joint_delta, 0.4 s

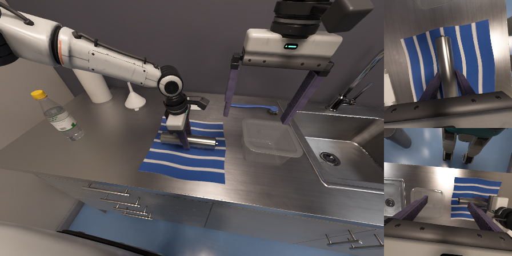R joints 120 24 -94 90 -62 98 -113, 432 -83 1143, 0 0 -100, 0 100 0, 128. L joints 118 28 -127 102 109 -54 155, 481 105 942, 11 -13 -98, -99 -5 -10, 47. Torso joints 378. Base. Camera 150 17 1350, 69 15 -71, 21 -98 0

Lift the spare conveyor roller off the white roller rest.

R500500500499500500500500 L490498496498491508503523 B500500500
